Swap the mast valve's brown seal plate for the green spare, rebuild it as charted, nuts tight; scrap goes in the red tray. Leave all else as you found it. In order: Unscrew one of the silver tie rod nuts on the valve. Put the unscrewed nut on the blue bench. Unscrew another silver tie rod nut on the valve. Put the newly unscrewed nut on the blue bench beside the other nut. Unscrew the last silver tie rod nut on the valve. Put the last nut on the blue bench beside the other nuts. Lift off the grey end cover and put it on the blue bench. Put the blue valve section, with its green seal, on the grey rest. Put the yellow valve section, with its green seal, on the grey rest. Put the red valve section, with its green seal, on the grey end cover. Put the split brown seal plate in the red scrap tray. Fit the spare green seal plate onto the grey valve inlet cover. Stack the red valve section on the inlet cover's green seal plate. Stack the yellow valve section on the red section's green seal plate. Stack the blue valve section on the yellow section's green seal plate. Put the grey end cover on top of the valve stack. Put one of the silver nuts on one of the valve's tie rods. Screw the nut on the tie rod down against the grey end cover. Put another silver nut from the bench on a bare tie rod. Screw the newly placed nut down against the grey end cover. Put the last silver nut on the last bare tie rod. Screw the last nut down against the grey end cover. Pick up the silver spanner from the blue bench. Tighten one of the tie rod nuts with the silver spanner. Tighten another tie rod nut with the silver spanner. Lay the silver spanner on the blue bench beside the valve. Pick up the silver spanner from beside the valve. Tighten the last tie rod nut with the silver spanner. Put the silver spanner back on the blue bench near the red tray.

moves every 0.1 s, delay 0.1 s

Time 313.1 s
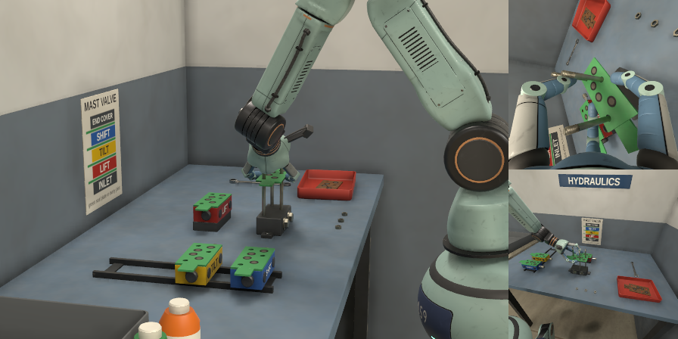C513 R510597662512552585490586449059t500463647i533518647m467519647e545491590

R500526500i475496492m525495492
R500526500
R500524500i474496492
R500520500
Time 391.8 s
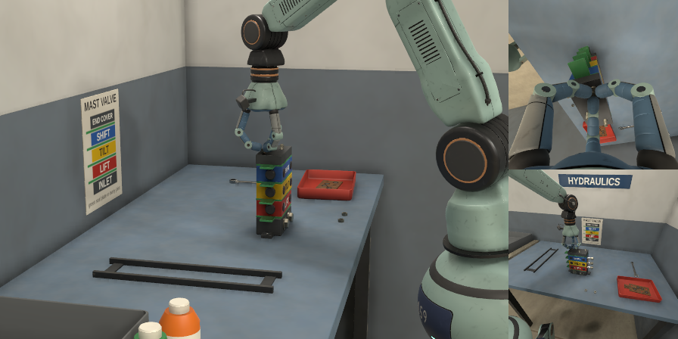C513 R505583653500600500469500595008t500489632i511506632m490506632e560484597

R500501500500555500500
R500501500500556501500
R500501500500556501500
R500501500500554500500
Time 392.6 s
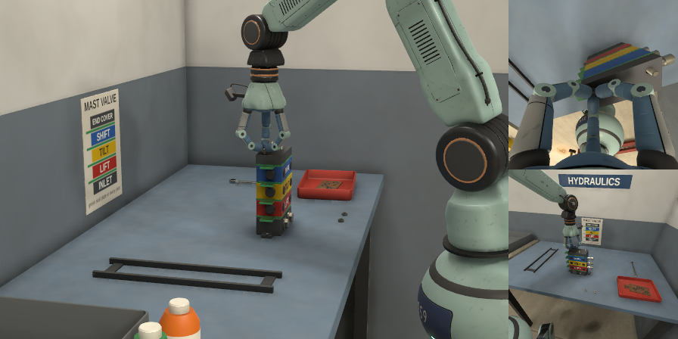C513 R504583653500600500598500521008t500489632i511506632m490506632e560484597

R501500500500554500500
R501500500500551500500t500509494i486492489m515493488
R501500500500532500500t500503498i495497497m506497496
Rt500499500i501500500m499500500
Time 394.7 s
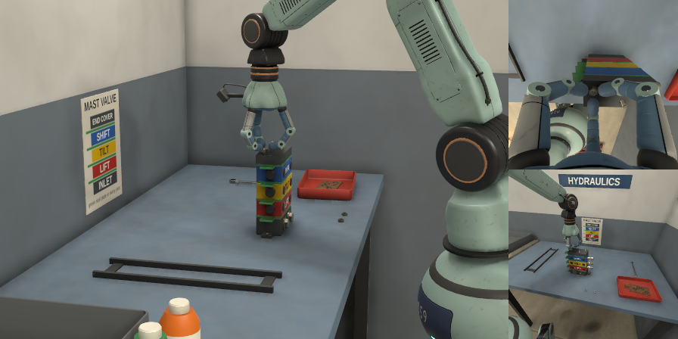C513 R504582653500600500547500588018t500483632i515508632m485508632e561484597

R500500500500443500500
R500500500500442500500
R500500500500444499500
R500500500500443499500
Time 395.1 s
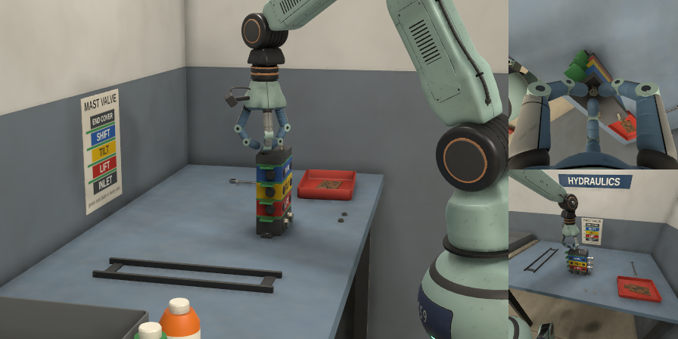C513 R505582653500600500463500593018t500483632i515508632m485508632e561484597

R500500500499443500500
R500500500499443500500
R500500500500443500500
R500500500500443500500
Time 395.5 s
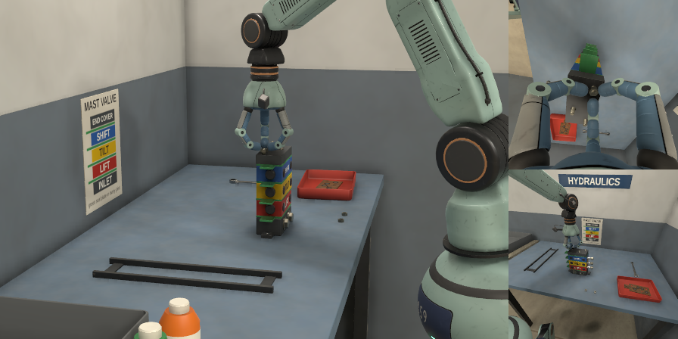C513 R504582653500600500405500532018t500483632i515508632m485508632e561484597

R500500500500443500500
R500500500500443500500
R500500500500442500500
R500501500500442500500
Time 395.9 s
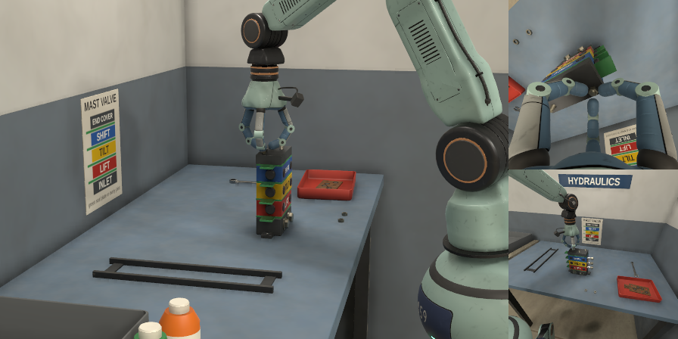C513 R504582653500600500415500448018t500483632i515508632m485508632e561484597

R500502500500442500500t500505500i496498500m504498500
R500502500500443500500
R500501500500446500500t500505500m504498500
R500501500500467500500t500504500i496498500m504498500
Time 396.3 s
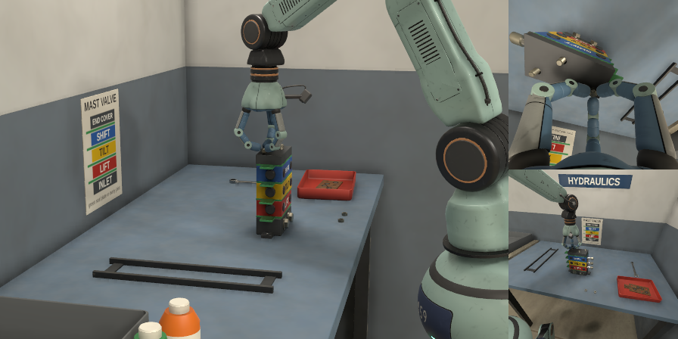C513 R504583653500600500483500402010t500487632i511507632m488507632e560484598

Rt500499500i496498500m504498500
Ri496498500m499500500
Rt500503498i496497497m505497497
R500501500500504500500m505498496
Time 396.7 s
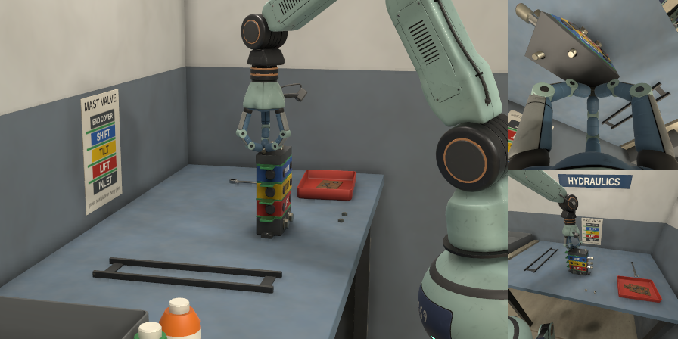C513 R505583653500600500493500400008t500487632i510505633m489506633e560484598

R500501500500525500500m505498497
R500501500500546500500
R500501500500555500500
R500501500500559500500
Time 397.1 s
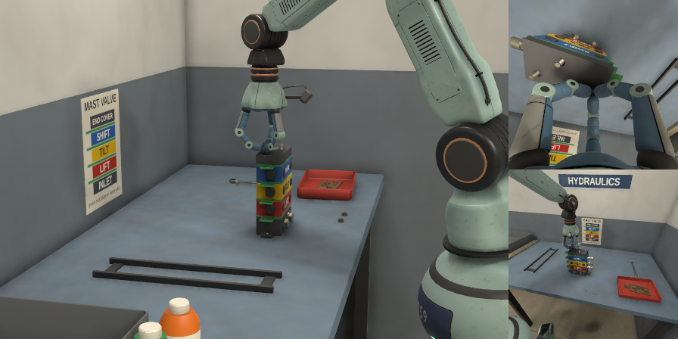C513 R504583653500600500441500419008t500488632i510505632m489506632e560484597

R500501500500559500500
R500501500500558500500
R500501500500557500500
R500501500500557500500
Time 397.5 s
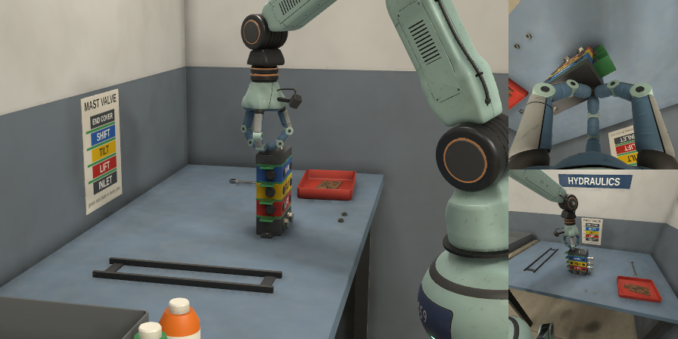C513 R504583653500600500400500494008t500488632i510505632m489506632e560484597

R501501500500559500500
R501501500500558500500
R501501500500558500500
R501501500500558500500t500503498i495497496m505496496
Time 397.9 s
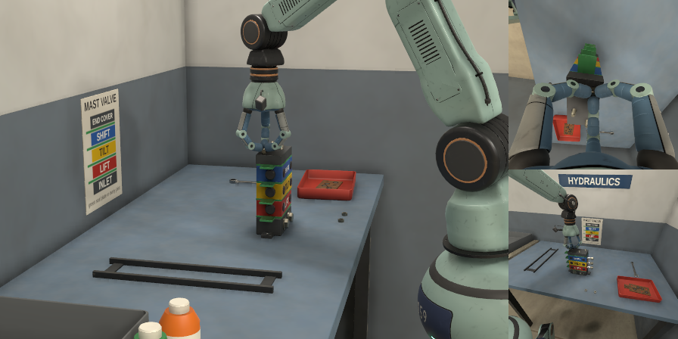C513 R504583653500600500432500573008t500488632i510506632m490506632e560484597

R501501500500557500500
R501501500500557500500t500504497i493497495m506495495
R501501500500557501500
R501501500500557501500t500505497i492496495m508495495
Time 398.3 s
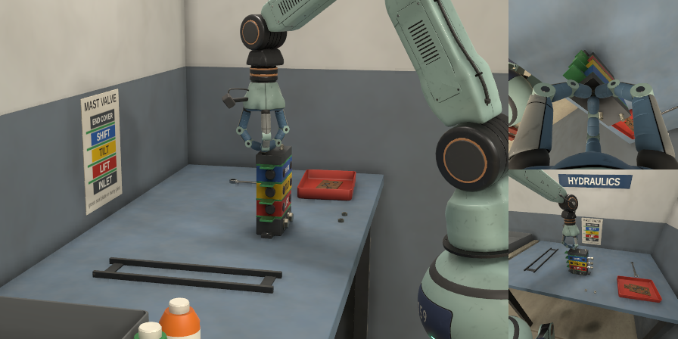C513 R504583653500600500511500599008t500488632i510506632m490506632e560484598

R501501499500558500500t500506497i491495494m508494494
R501501499500559500500
R501501499500557500500t500507496i490495493m510494493
R501501499500557500500t500508495i489494492m510493492
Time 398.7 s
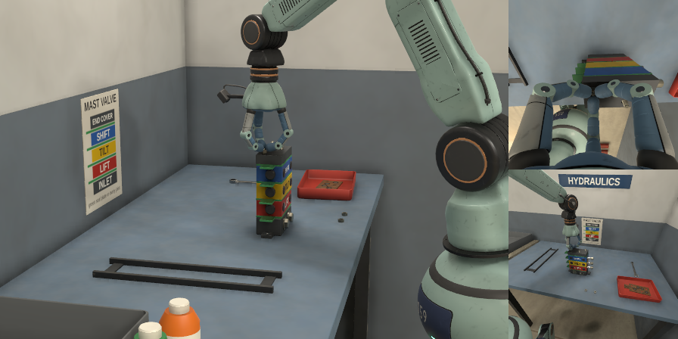C513 R504583653500600500584500555008t500488632i510506632m490506632e560484597

R500501499500558500500
R500501499500558500500i488494491m512492491
R500501499500558500500t500509494i487493490m512492490
R500501499500553500500t500507495i490495492m510494492
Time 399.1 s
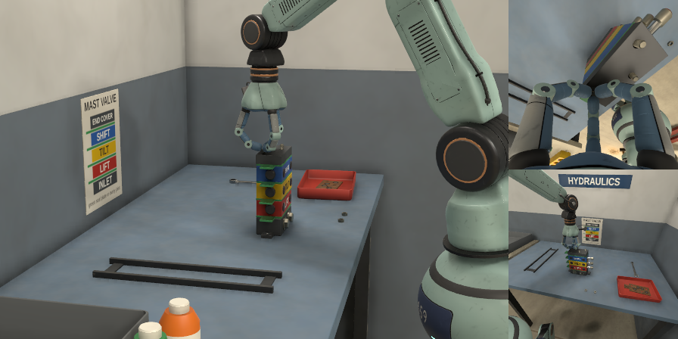C513 R504583653500600500596500471007t500488632i510506632m490506632e560484598

R500501499500533500500t500502499i496498498m503498498
R500501499500511500500t500499500i501501500m499501500
Rt500497500i503502500m497502500
Rt500495500i504503500m495503500
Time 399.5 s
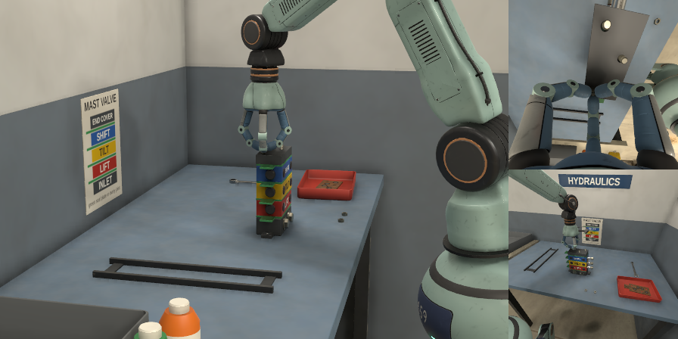C513 R504583653500600500583500444009t500487632i511506632m489507632e560484597

Rm496502500
Ri503501500
hold
hold
hold
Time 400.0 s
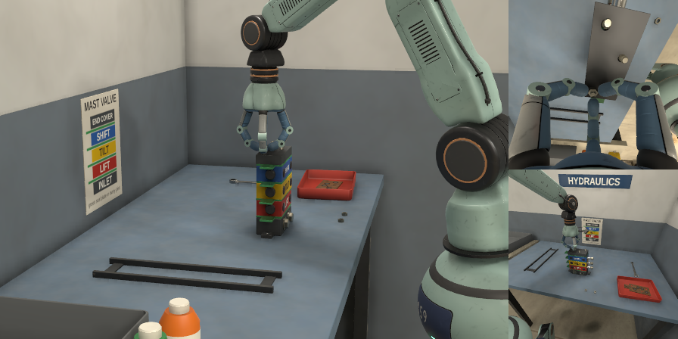C513 R504583653500600500583500444018t500483632i515508632m485509632e560484597

R500499500500497500500
R500498500500476500500
R500498500500454500500
R500499500500445500500
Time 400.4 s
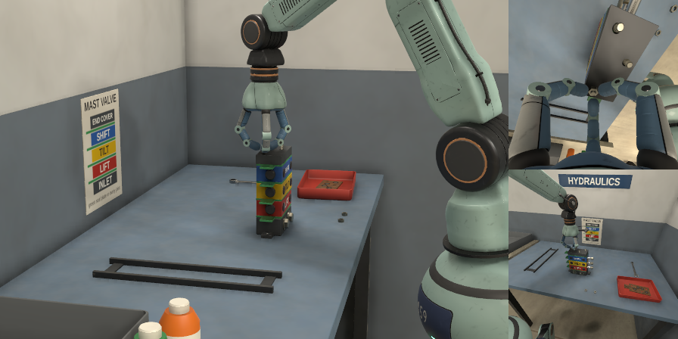C513 R504582653500600500598500478018t500483632i515508632m485509632e561484597

R500500500500444500500
R500500500500443500500
R500500500500443500500
R500500500500442500500
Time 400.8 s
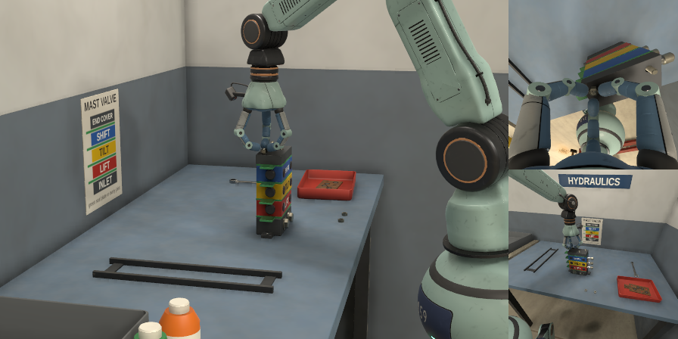C513 R504582653500600500581500559018t500483632i515508632m485509632e561484597

R500500500500442500500
R500500500500444500500
R500500500500443500500
R500500501500443499500
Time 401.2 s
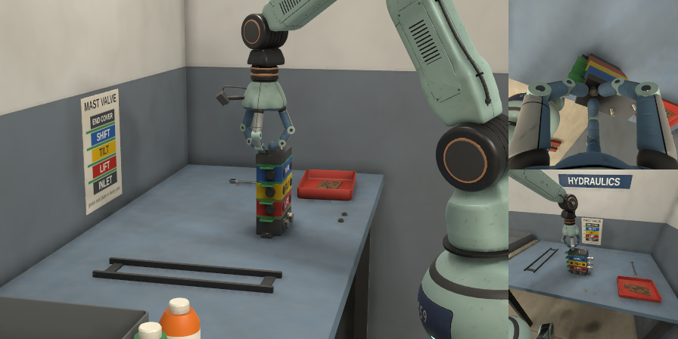C513 R504582653499600500505500600018t500483632i515508632m485509632e561484597

R500500501500444499500
R500500500499443500500
R500500499499442500500
R500500500500443500500
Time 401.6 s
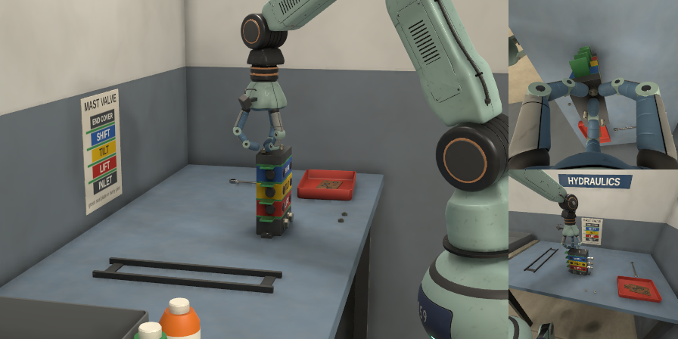C513 R504582653500600499427500568018t500483632i515508632m485509632e560484598

R500500500500444500500
R500500500500444500500
R500500500500442500500
R500500500500443500500
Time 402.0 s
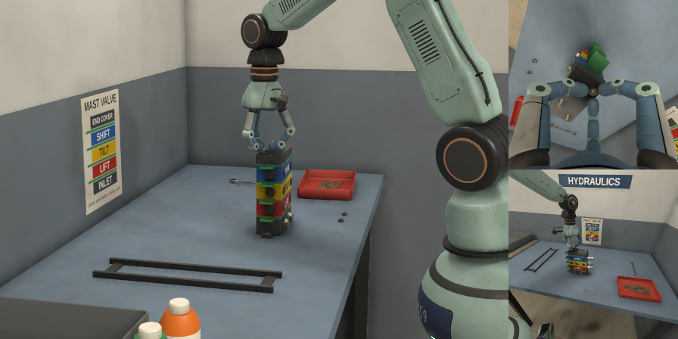C513 R504582653500600500401500489018t500483632i515508632m485509632e560484597

R500500500500443500500
R500501500500443500500
R500502500500442500500t500505500i496498500m504498500
R500502500500443500500
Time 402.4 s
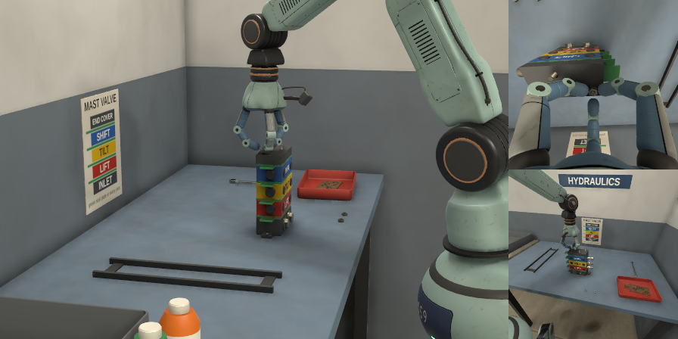C513 R504583653500600500445500417017t500484632i515508632m486508632e560484598

R500502500500447500500i496498500m504498500
R500501500500468500500t500499500i496498500m504497500
R500500500500488500500i496498500m504497500
Rt500499500i499500499m500500499
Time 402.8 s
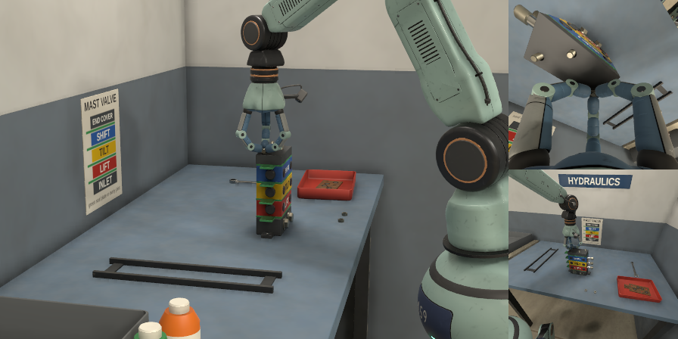C513 R504583653500600499493499400009t500486632i511506633m490506633e560484598

Rt500503498i496498496m504498496
R500501500500503500500
R500501500500522500500t500503499
R500501500500544500500t500503499i495498497m505498497
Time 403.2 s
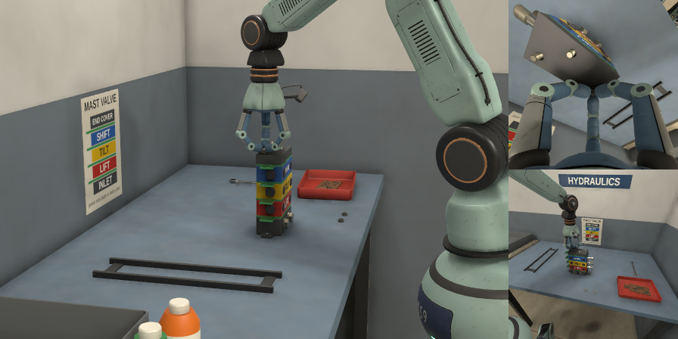C513 R504583653500600500479500402008t500487631i510506632m490506632e560484598

R500501500500555500500t500504499i495497497m505497497
R500501500500557500500t500504498i494496496m506497496
R501501500500557500500t500505498i493496496m507496496
R501501500500558500500t500505497i493495495m508495495
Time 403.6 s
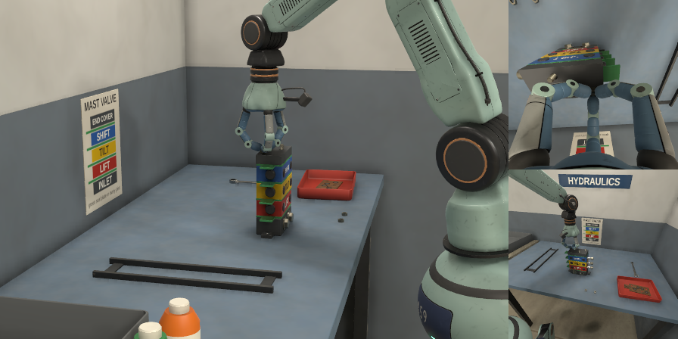C513 R504583653500600500413500451008t500488632i510506632m490506632e560484598

R500501500500558500500
R500501500500557500500t500506496i491494493m509494493
R501501500500558500500
R501501500500557500500t500507495i490494492m511494492
